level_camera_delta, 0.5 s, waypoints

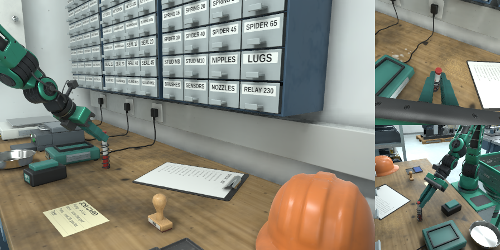R -300 231 1012, 41 64 65, 84 0 -54, 15. Camera 347, 0 18 98, 100 0 0

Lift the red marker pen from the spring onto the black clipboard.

R506387494489490496485
